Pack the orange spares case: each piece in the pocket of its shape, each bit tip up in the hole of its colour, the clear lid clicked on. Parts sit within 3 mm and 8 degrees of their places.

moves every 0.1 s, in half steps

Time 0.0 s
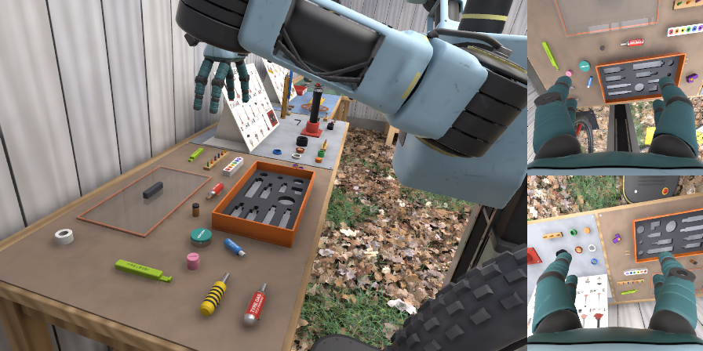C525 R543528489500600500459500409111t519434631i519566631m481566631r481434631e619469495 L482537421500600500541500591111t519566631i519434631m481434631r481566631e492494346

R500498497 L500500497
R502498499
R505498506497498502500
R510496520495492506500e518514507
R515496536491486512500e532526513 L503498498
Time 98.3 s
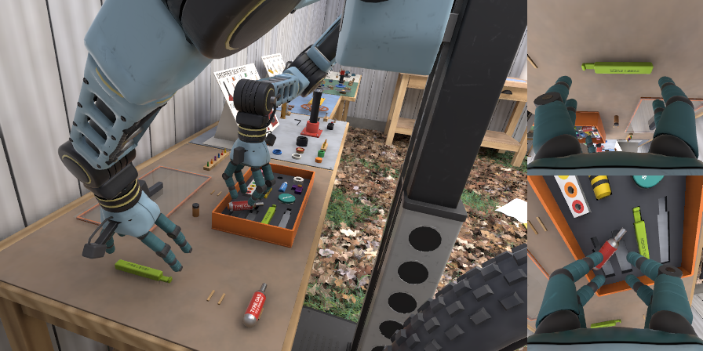C525 R499588415500600500580500441030t519477631i519523631m481523631r481477631e532529483 L457593367510593535404500527111t519566631i519434631m481434631r481566631e495490310

R495502524500596500500e504500515
R495506524500592500500e505502514 L503504500
R496508521500582500500
R496506515500564500500
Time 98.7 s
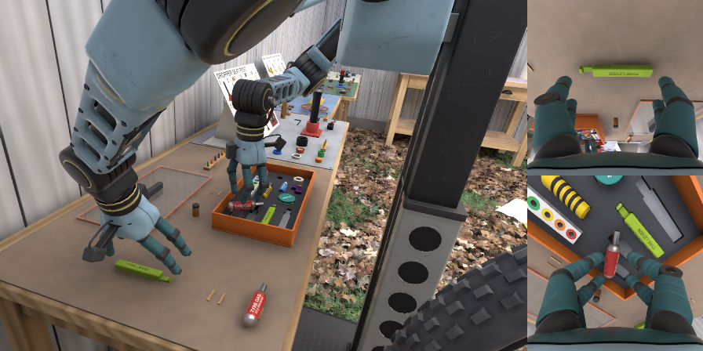C525 R498589418500600500544500410030t519477631i519523631m481523631r481477631e533529485 L457595367510593535404500527111t519566631i519434631m481434631r481566631e495492311

R498506511500546500500
hold
hold
hold
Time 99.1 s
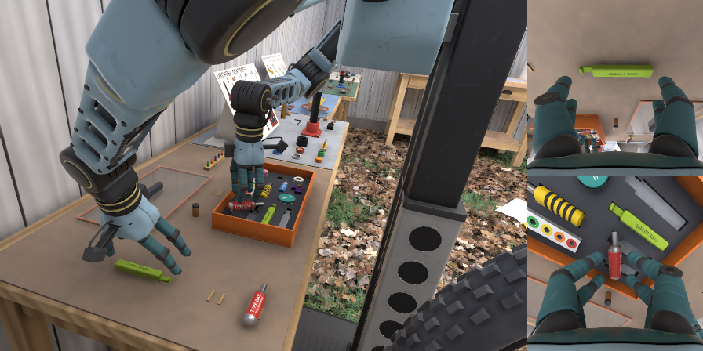C525 R497589419500600500530500405030t519477631i519523631m481523631r481477631e534530486 L457595367509593535404500527111t519566631i519434631m481434631r481566631e495492311

R501498502500502500500 L501498502
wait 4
L502498503
hold
hold
hold
R503508500
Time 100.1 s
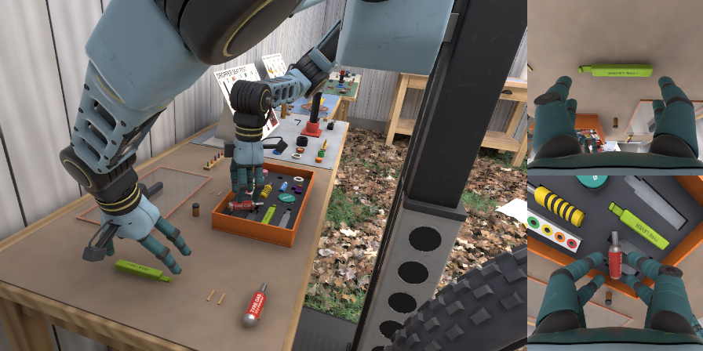C525 R497589419500600500530500404030t519477631i519523631m481523631r481477631e534530485 L456595367509593534404500527111t519566631i519434631m481434631r481566631e494492311

R503516500
R503530500
R503538500500500503500t500505500i500495500m500495500r500505500
R503538500
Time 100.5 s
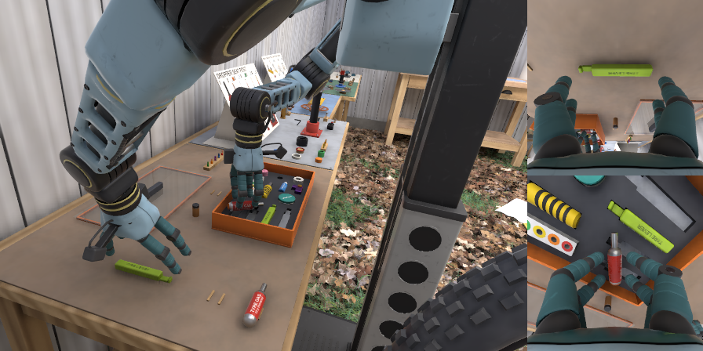C525 R497594419500600500530500404026t519479631i519522631m481521631r481479631e535531485 L456595367509593535404500527111t519566631i519434631m481434631r481566631e494492311

R504532502t500505500i500495500r500505500
Rt500505500i500495500m500495500r500505500
R501510502t500505500i500495500m500495500r500505500
R501504502t499500500i500499500m500498500r500505500
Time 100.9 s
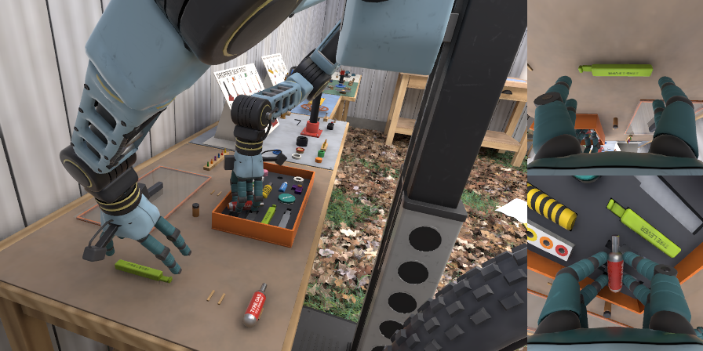C525 R497597419499600500530500404018t518483632i519518632m481518631r481483632e536531484 L457594367509593535404500527111t519566631i519434631m481434631r481566631e494492311

R503502500500498500500t500502499i500496499m500496499r500504499
R504496499500492500500t500506498i500491497m500491497r500508497
R505488496500482500500t500509496i500486494m500486494r500513494
R507476492500464500500m500487495
R510468490500448500500t500508497i500487495
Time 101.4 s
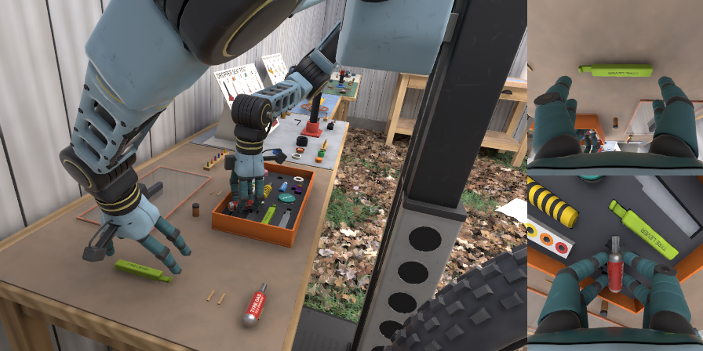C525 R498596418500600500537500407016t518484630i519517631m481517631r481484631e535531484 L456595367510593535404500527111t519566631i519434631m481434631r481566631e494492311

R512466486500432500500
R515472484500422500500
R514484482500416500500
R515496481500412500500
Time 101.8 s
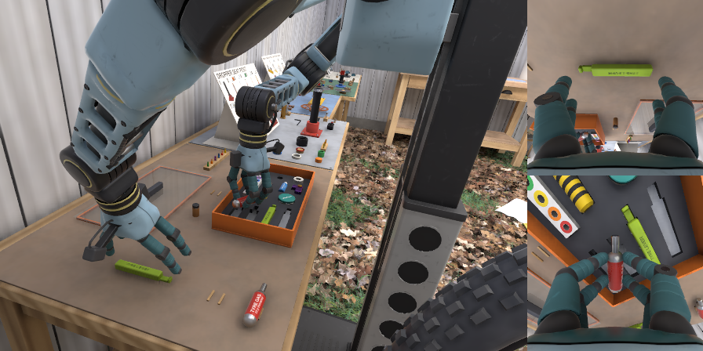C525 R499591416499600500569501427016t518484630i519517631m481517631r481484631e531528485 L456594367509593535404500527111t519566631i519434631m481434631r481566631e494492311

R515506484502416499500
R512510486500424500500
R512512489500440500500
R508510491500456500500
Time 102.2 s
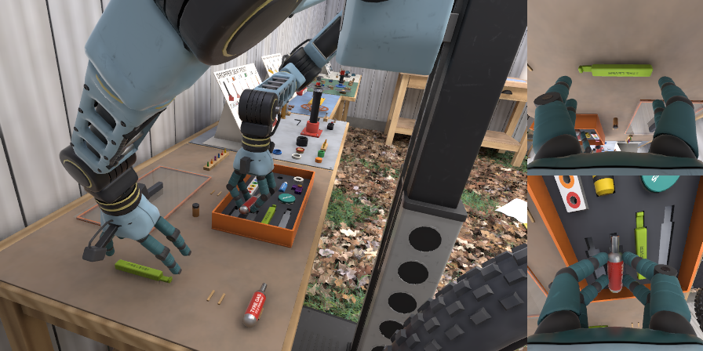C525 R501593413499600500592501462016t518484630i519517631m481517631r481484631e528525484 L456595367509593535404500527111t519566631i519434631m481434631r481566631e494492311

R506506495500474500500
hold
R503500500
hold
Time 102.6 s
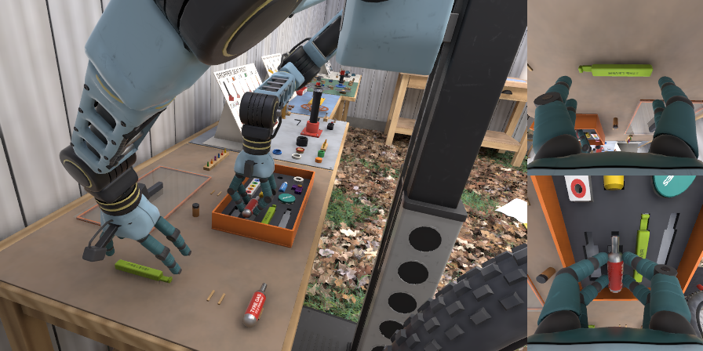C525 R502594412499600500596501472016t518484630i519517631m481517631r481484631e527525483 L456594367509593535404500527111t519566631i519434631m481434631r481566631e494492311

hold
R503502500
R502506503498498501500
R502512503
R502518503497498500500
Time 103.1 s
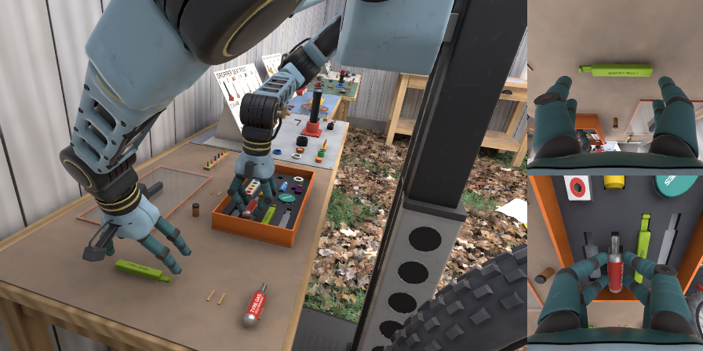C525 R502594412499600500596501473016t518484630i519517631m481517631r481484631e527525484 L456595367509593535404500527111t519566631i519434631m481434631r481566631e494492311

R504518502
R504514502
R503510500
hold
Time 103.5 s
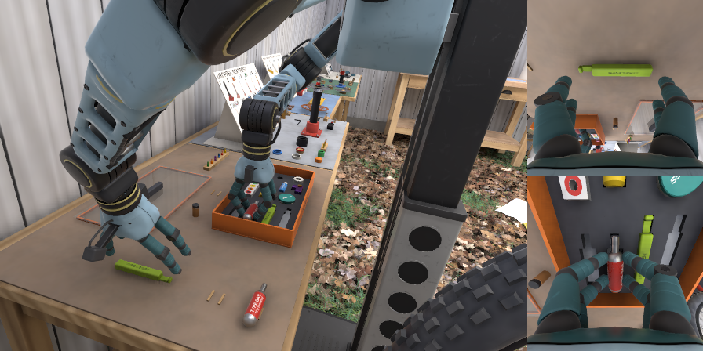C525 R502597413500600499596500473016t518484630i519517631m481517631r481484631e528525483 L456594367509593535404500527111t519566631i519434631m481434631r481566631e494492311

hold
hold
hold
Rt500504499i500494498m500493498r500506498 L502504503
Rt500501500i500501500m500501500r500501500 L502510503
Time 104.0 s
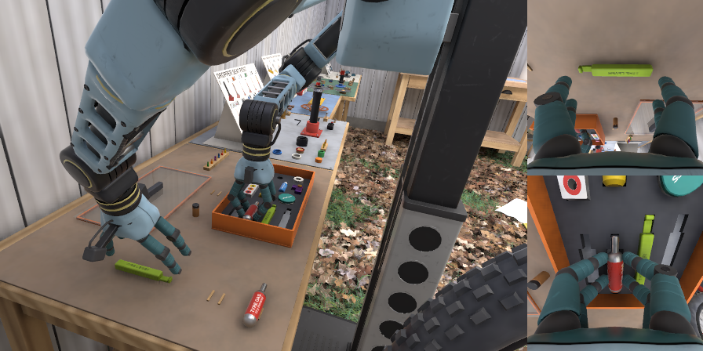C525 R502597413500600499596500473016t518484631i519517631m481517631r481484631e528526483 L456595367509593535404500527111t519566631i519434631m481434631r481566631e494492311

Rt500498500i500502500m500502500r500498500 L502520503
Rt500497500i500503500m500503500r500497500 L504526502
L503526500
R501496502 L501522502
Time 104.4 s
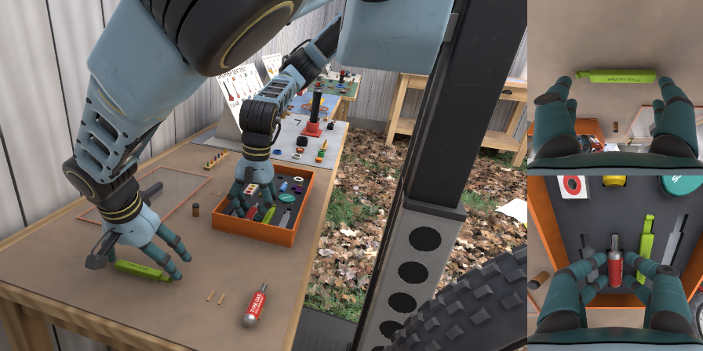C525 R502597413500600499596500473022t518481631i519520631m481520631r481481631e528526483 L457599367510593535404500527111t519566631i519434631m481434631r481566631e494494312

R501484504t500499500m500501500r500498500 L501514502
R496466511498502501500t500499500i500501500m500501500 L501510502t500494500i500506500m500506500r500494500
R482442526498508501500t500498500 L503504500t500494501i500504501m500505501r500496501
R467424545496514501500m500501500 Li500508502m500508502r500492502
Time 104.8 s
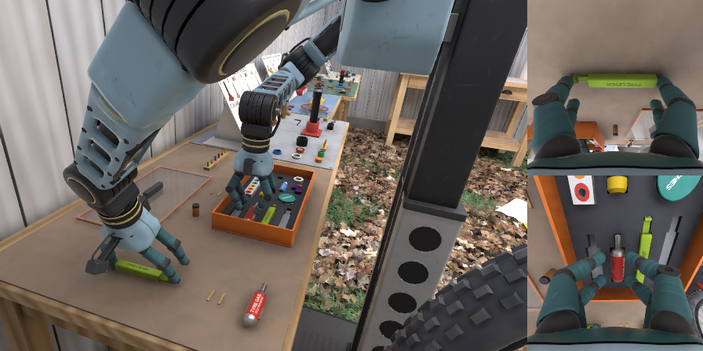C525 R500592414499600498596500471025t518479631i519521631m481521631r481479631e527525485 L456600367510593535404500527108t519562631i519437631m481438632r481562631e493495313

R448418570494522502500 Lt500501500i500499500m500504500r500495500
R435426587490526503500t500501500i500499500m500498500r500501500 Lr500497499
R423446601489532506500t500501500i500499500m500499500r500501500 Lr500498499
R417468609489534506500r500501500 Lm500502499r500498499
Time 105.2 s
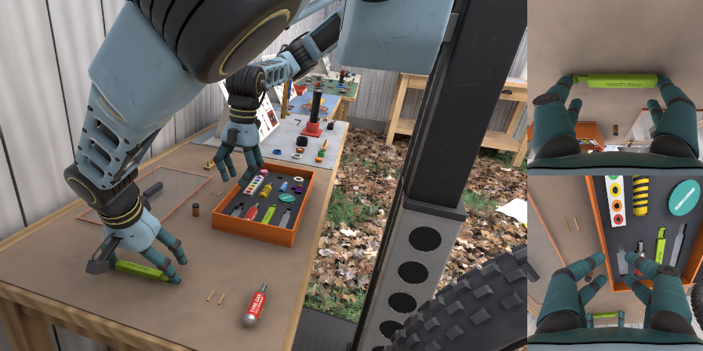C525 R492582425497600494592500461024t518480631i519520631m481520631r481480631e527521497 L457600367510593535404500527110t519563631i519436631m481442632r481557631e493495313

R418484607489534506500m500501500r500499500 Lm500503499
R425494600491530504500r500499500 Lt500499500i500502500m500500499r500499500
R440496580494524505500i500501500 L504496502500504500500t500495501i500508502m500505501r500493501
R456498561495518504500 L506494505500510500500t500490502i500514503m500511502r500487502
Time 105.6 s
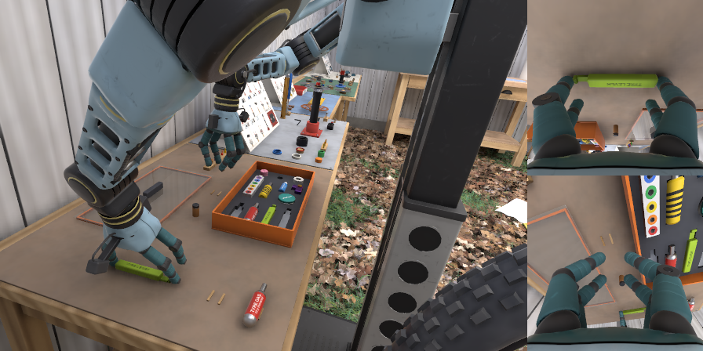C525 R479580441494599489584499445024t518480631i519520631m481521631r481479631e530518506 L457600367510593534404500528107t519561631i519438631m481445632r481553632e493495313

R473498538 L512490509500522500500t500489503i500516504m500513503r500485502
L517484512500532500500t500490502
L522480516500546500500t500490502i500517503m500508501r500492500
L526474521500558500500m500505500
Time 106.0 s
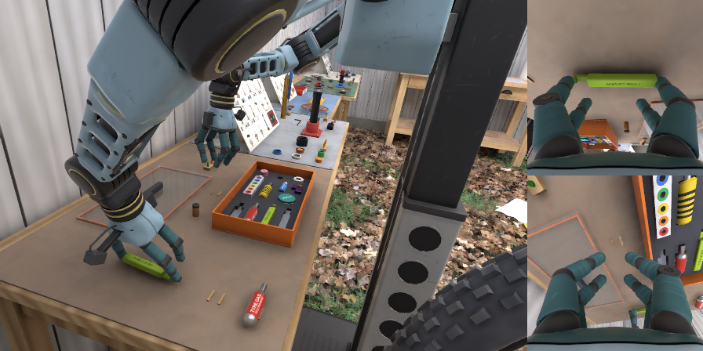C525 R476580444493599489582499442025t518480631i519521631m481521631r481479631e530517508 L459598369516593532410500544105t519560632i519438632m481457634r481540633e493495313

L532472526500572500500
L537468532500582500500
L541468534500592500500
L546464538500602500500
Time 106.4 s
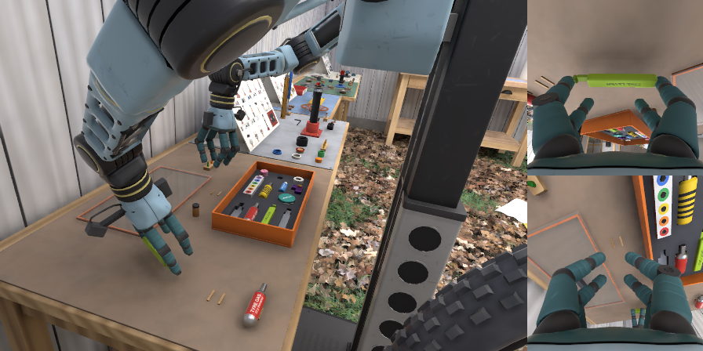C525 R476580444493599489582500442025t518480631i519521631m481521631r481479631e530517508 L464594373526593525432500573105t519560632i519438631m481459634r481538633e490495315

L550466540499610498500
L553466543499618498500
L558468546499624498500e459510549
L562470548500630500500i500516503m500499500r500501500
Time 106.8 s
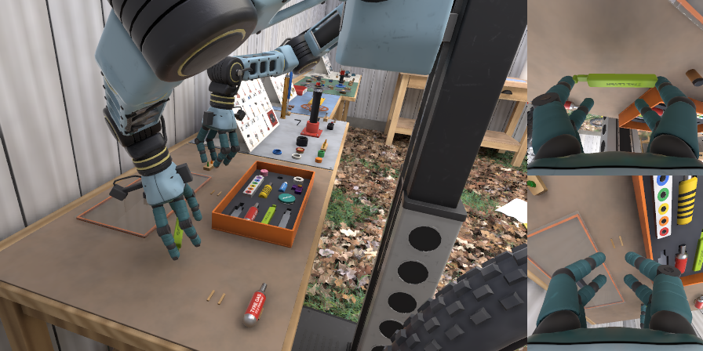C525 R476580444493599489582500442025t518480631i519521631m481521631r481479631e530517508 L473589379536593502494500600105t519560632i519438631m481459634r481538633e486497320

L563472550500636500500t500491502i500515503m500498500r500502500
L566476550500640500500
L567480552500642500500i500516503m500499500r500501500
L569486551500644500500i500517503m500501500r500499500
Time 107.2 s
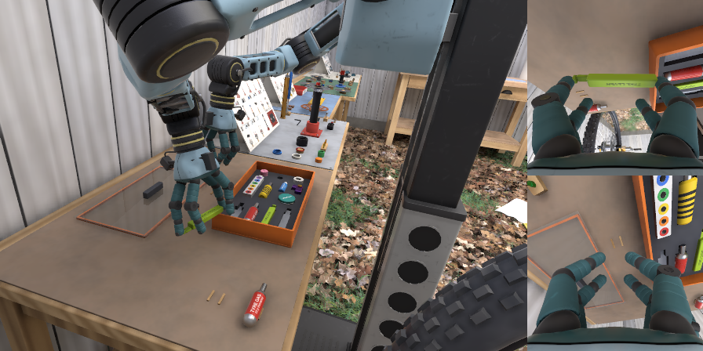C525 R476580444493599489582500442025t518480631i519521631m481521631r481479631e530517508 L482586386528593478563500578105t519560632i519438631m481458634r481540633e480499330

L570490552500644500500t500490502i500518503
L572494551499646498500i500517503e465520597
L573496550498644501500
L572498548500644500500
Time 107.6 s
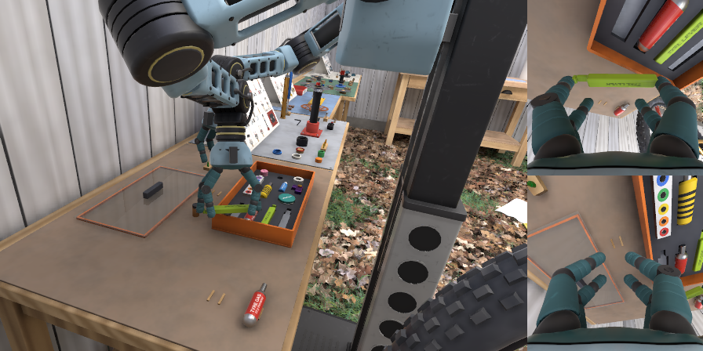C525 R476580445493599489582500442025t518480631i519521631m481521631r481479631e530517508 L492585394504593464599500511105t519560632i519438631m481459634r481539633e474503343

L571498547500640500500
L568498544500638500500t500491501i500516503m500499499r500501500
L567498542500632500500
L565500539500628500500t500492502i500515503m500498500r500502500
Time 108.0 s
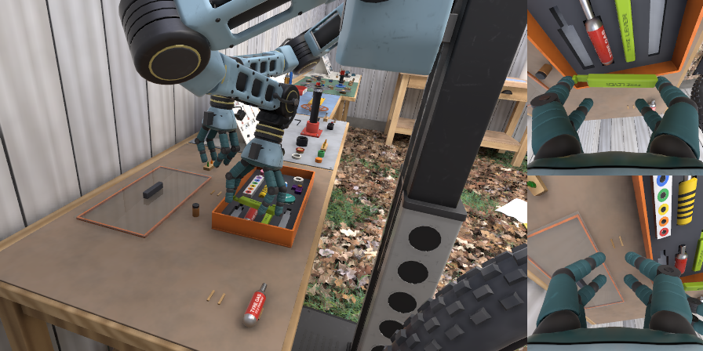C525 R476580445493599489582500442025t518480631i519521631m481521631r481479631e530517508 L502585401479593471581500442105t519560631i519438631m481458633r481539633e472505358

L561500537499622498500t500494502i500512503m500495500r500505500
L557500535499616498500t500496502i500509503m500493500r500507500
L553498533499608498500t500495501i500509502
L547498529502600499500t500491502i500515503m500501500r500499500
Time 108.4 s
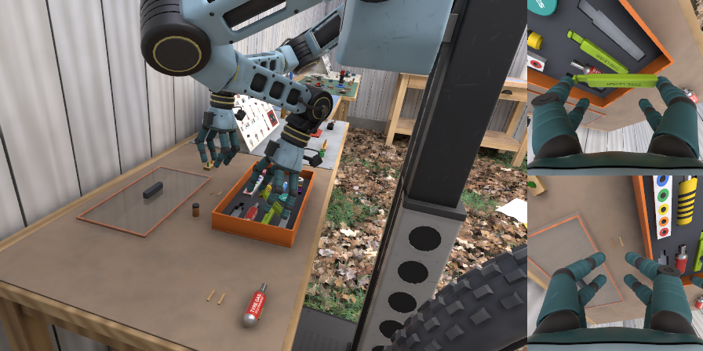C525 R476580445493599489582500442025t518480631i519521631m481521631r481479631e530517508 L510585407466593488533500405106t519560631i519438631m481452633r481545633e472504372

L542498526502590499500t500490502i500517503m500506500r500494500e504486555
L538500524502580499500
L535504519500568500500t500490502i500517503
L528508517500558500500
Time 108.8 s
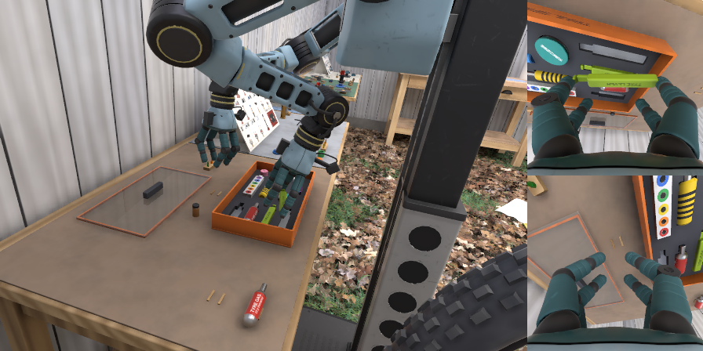C525 R476580445493599489582500442025t518480631i519521631m481521631r481479631e530517508 L515585411464593503491500400105t519560631i519439631m481458633r481539633e472502380

L521522511499544498500
L516536508499532498500t500492502i500514503m500498500r500502500
L511542504t500493502i500513503m500496500r500504500
L507538502t500494502i500511503m500495500r500505500
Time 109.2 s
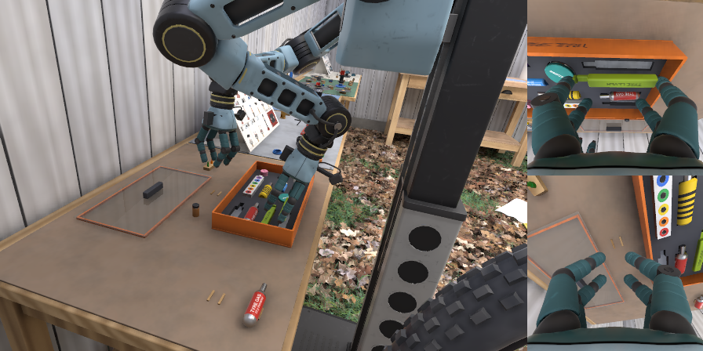C525 R476580445492599489582500442025t518480631i519521631m481521631r481479631e530517508 L518590412466594509474500403105t519560631i519438631m481456633r481541633e474502385

L504526499t500493502i500513503m500498500r500503500
L502514499t500490502i500516503m500502500r500498500
Li500517503m500504500r500496500
Lm500504500
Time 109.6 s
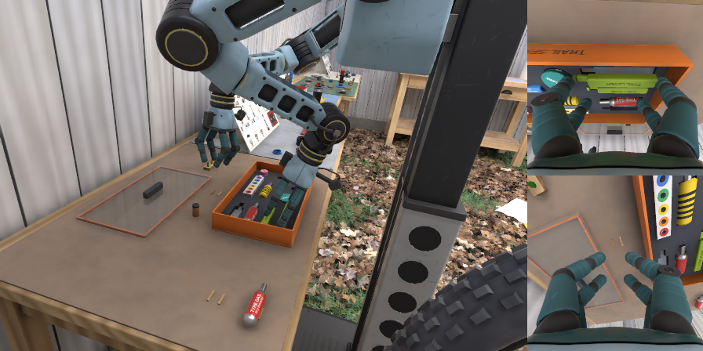C525 R476580445492599489582500442025t518480631i519521631m481521631r481479631e530517508 L518593412466594509473500404105t519560631i519438631m481457633r481540633e474504385

Lr500497500
hold
L502500499501502502500i500516503m500499500r500501500
Lt500492502i500514503m500498500r500502500
Lt500493502i500513503m500496500r500504500
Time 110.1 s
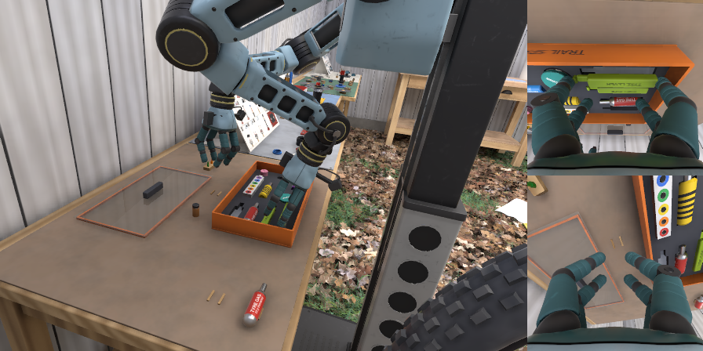C525 R476580445492599489582500442025t518480631i519521631m481521631r481479631e530517508 L518593412466593510473500404105t519560631i519438631m481458633r481539633e474504385

Li500512503m500496500r500504500
Lt500492502i500515503m500499500r500501500
Lt500490502i500517503m500503500r500497500
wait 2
Lm500502500
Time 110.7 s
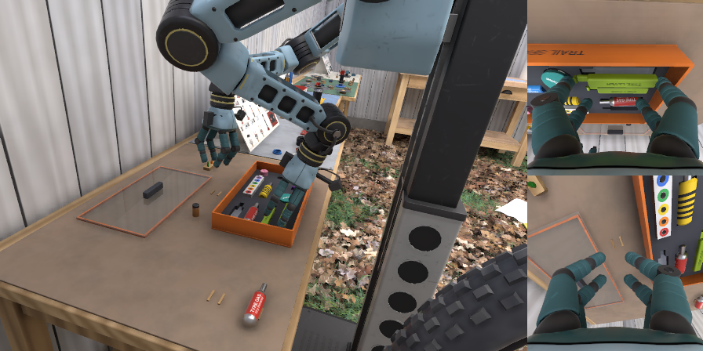C525 R476580445492599489582500442025t518480631i519521631m481521631r481479631e530517508 L518593412466593510472500404105t519560631i519438631m481459633r481539633e475504385

hold
L500500500t500492502i500515503m500499500r500501500
L499502498500500497500i500514503m500497500r500503500
L498506497500502493500t500493502i500513503m500496500r500504500
L495508494498502491500
L495512494500502490500t500491502i500516503m500501500r500498500
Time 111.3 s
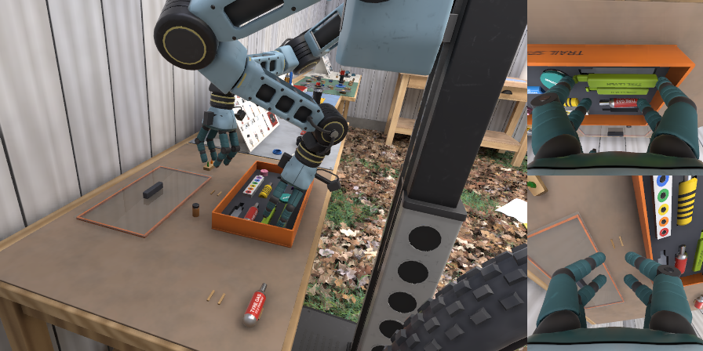C525 R476580445492599489582500442025t518480631i519521631m481521631r481479631e530517508 L517594412468594510472501404105t519560631i519438631m481456633r481542633e474503384

L495514494t500490502i500517503m500503500
L498514497r500496500
L500512497
hold
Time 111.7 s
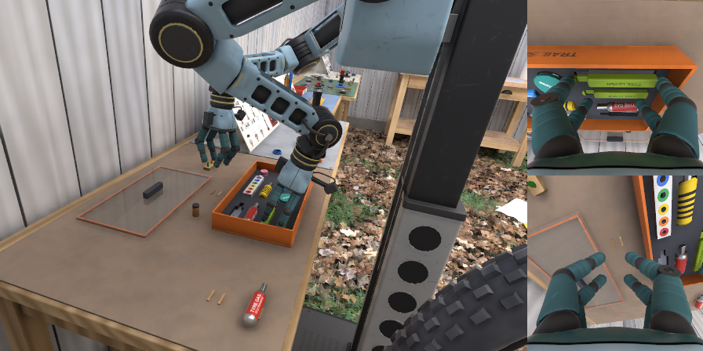C525 R476580445492599489582500442025t518480631i519521631m481521631r481479631e530517508 L517596411471595510471501404105t519560631i519439631m481458633r481539633e473502383

hold
Lt500492502i500515503m500499500r500502500
Li500514503m500497500r500503500
Lt500493502i500513503r500504500
hold
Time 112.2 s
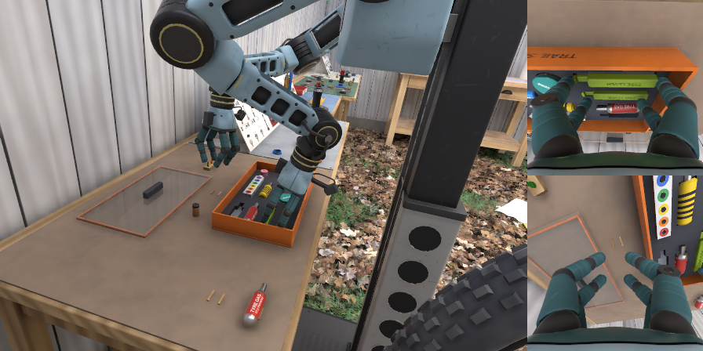C525 R476580445492599489582500442025t518480631i519521631m481521631r481479631e530517508 L517596411471595510471501404105t519560631i519439631m481457633r481541633e473503383

Lt500490502i500516503m500502500r500499500
Li500517503m500503500r500497500
hold
L502502499
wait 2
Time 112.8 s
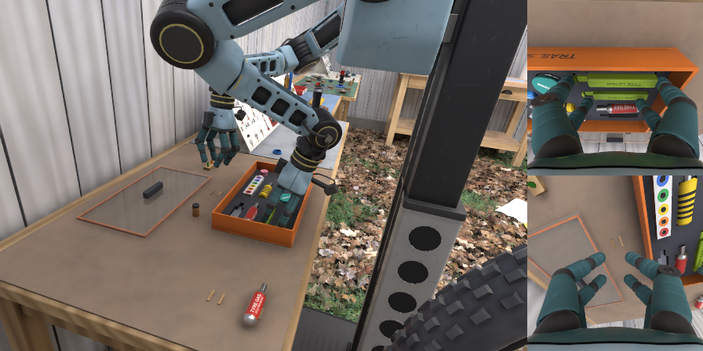C525 R476580445492599489582500442025t518480631i519521631m481521631r481479631e530517508 L517596411471595510471501404105t519560631i519439631m481459633r481539633e473503383

R498500484 Lt500494502i500511503m500499500r500501500
R493500468 Lt500498501i500504501
R485498441 Lt500501500i500499500
R479500416500502503500 Lt500503500i500497500m500497500r500503500
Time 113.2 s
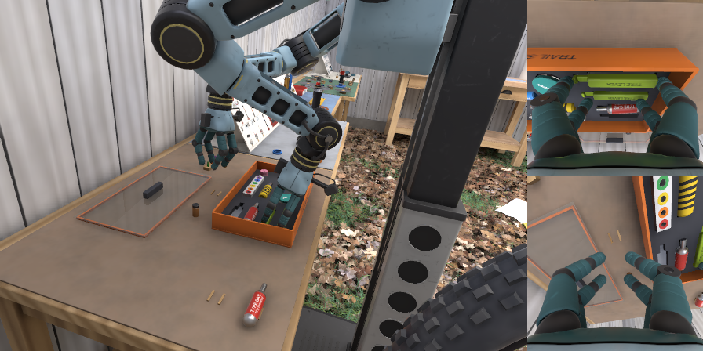C525 R475580440493599489582499442025t518480631i519521631m481521631r481479631e528518505 L517596411471595510472501404108t519562631i519437631m481458633r481540633e473503383

R472510393 Lt500505500i500496500m500495500r500506500
R469522380 Lm500481499r500523499
R468536379 Lt500504500m500481499r500523499
R470546385 L500498500i500501500m500484498r500518498
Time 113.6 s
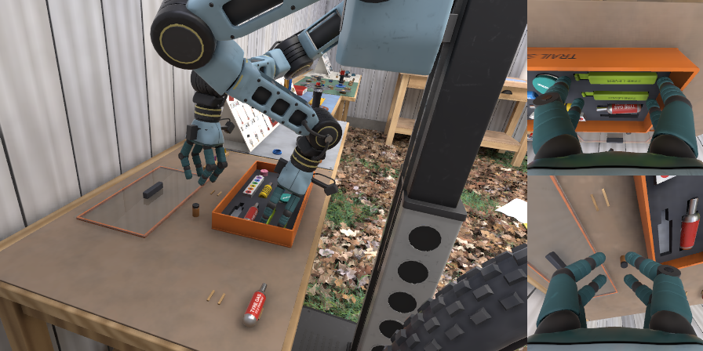C525 R470584422492599489581500442025t518480631i519521631m481521631r481479631e522519490 L517596411471595510472501404111t519564632i519434631m481442633r481559633e473503383

R476548403 L500484500t500504499m500491498r500509498e494492492
R482540426 L500466500e490482490
R489526456 L500442497500498500500t500504498m500497499e484470489
L502428493500494500500e483464488
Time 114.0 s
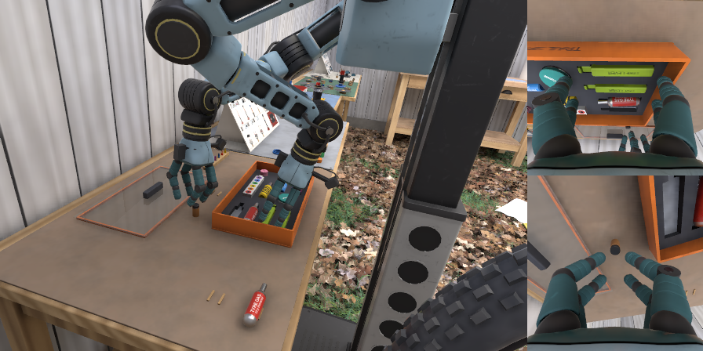C525 R467590411492599489581500441025t518480631i519521631m481521631r481479631e520518474 L517591411471595510472502404111t519564632i519435631m481436631r481565631e472501382

L502436486498482501500t500505498e484474482
L500452477498468501500t500499498i500506500m500504500r500496500
L499474466500450503500t500494500m500505500
R503500500 L497486457500436503500r500496500
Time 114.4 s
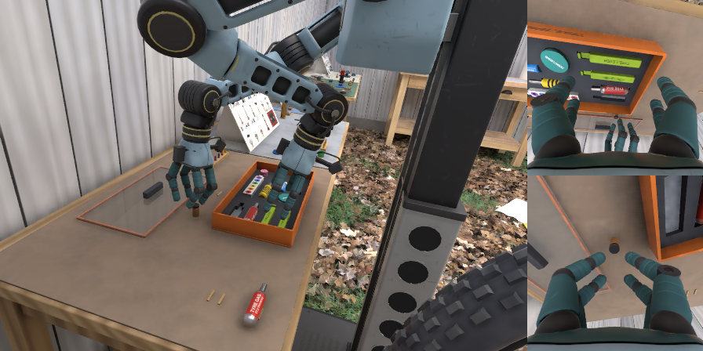C525 R466591411491599489581500442025t518480631i519521631m481521631r481479631e520518473 L516584407470595505489502401106t519563631i519440631m481439631r481561631e470498378

L498494444500420503500t500494500i500503500m500504500r500496500
L496498435498408501500t500497501i500504501m500503501r500497501
L494500426497394502500t500494502i500510502m500509502r500491502e511536412
L492500420497386502500t500498500i500503500m500502500r500498500e513530395
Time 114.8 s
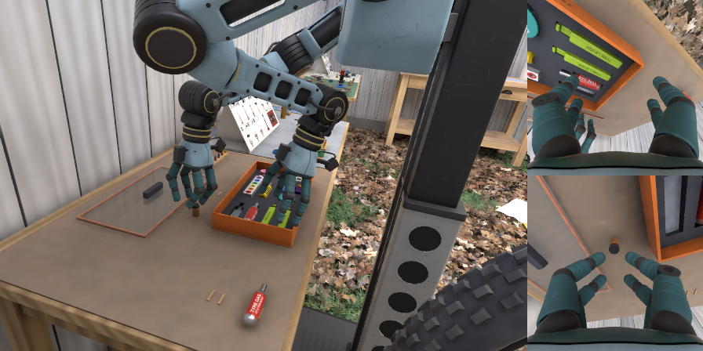C525 R466591410491599488581500442025t518480631i519521631m481521631r481479631e520518473 L515583397471595489537501407094t519557632i519446632m481445633r481556633e471503369

L490500414497376502500t500495501i500507501m500506501r500494501
L491500409497370502500t500493500i500510501m500510501r500490501
L490502404497366502500t500502499i500495499m500497499r500503499
L489504403497364502500r500505498
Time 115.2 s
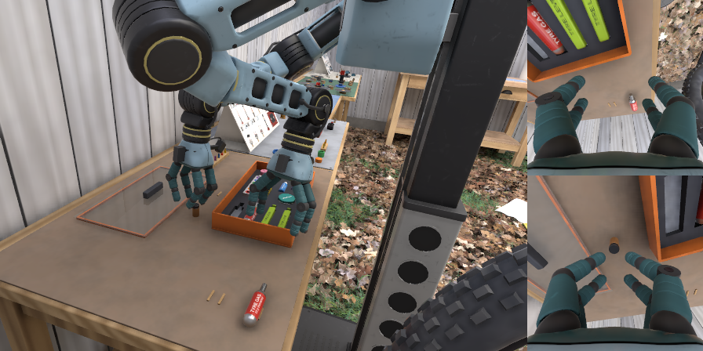C525 R466591410491599488581500441025t518480631i519521631m481521631r481479631e520518473 L514584383484595472588500452088t519554632i519449632m481448633r481552633e474505349

L489508403496364501500t500505499
L488512401496364501500
L489518403496366501500
L489522406496368501500
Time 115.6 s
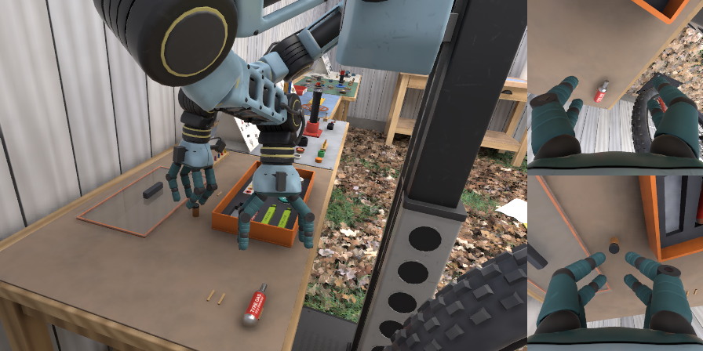C525 R466591410491599489581500441025t518480631i519521631m481521631r481479631e520518473 L513585370505594466599500513098t519557631i519443631m481443631r481557631e481499327

L489524410496376501500
L490524414497382500500
L491524422498392501500
L491524429498402501500
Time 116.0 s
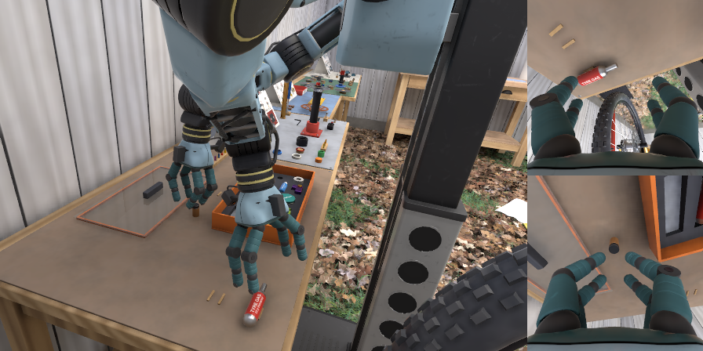C525 R466591410491599489581500441025t518480631i519521631m481521631r481479631e520518473 L511590355527593476566500575098t519557631i519442631m481443631r481557631e494490311

L493522438500416500500
L493520448500430500500
L495514461500448500500
L499510473500464500500
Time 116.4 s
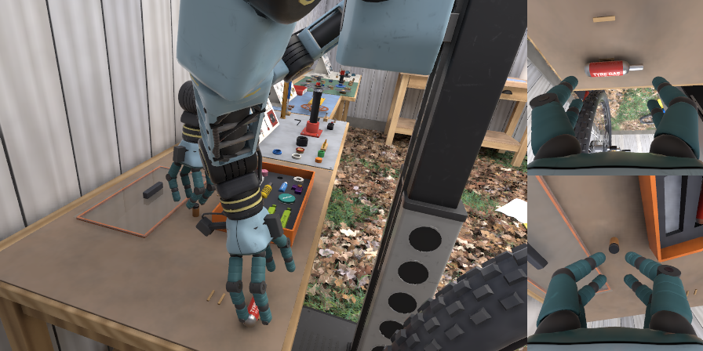C525 R466591410491599489581500441025t518480631i519521631m481521631r481479631e520518473 L510593347534593488535500594098t519557631i519442631m481443631r481557631e501485305

L501506484
L502502493500490500500
hold
hold
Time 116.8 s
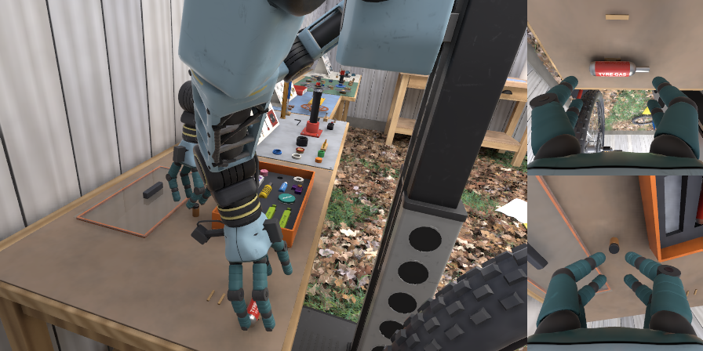C525 R466591410491599489581500441025t518480631i519521631m481521631r481479631e520518473 L510594346535593490528500596098t519557631i519442631m481443631r481557631e503484304

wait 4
L502498503
hold
hold
hold
R502510503
R504522505 L503500500
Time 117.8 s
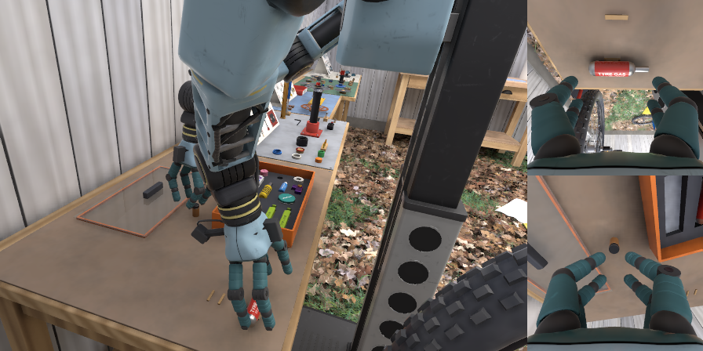C525 R466591410491599489581500441025t518480631i519521631m481521631r481479631e520518473 L510593346535593490529500596098t519557631i519442631m481443631r481557631e503484304

R502530506
R502530506502502499500
R501524504
R501516502t500504500i500495500m500495500r500505500
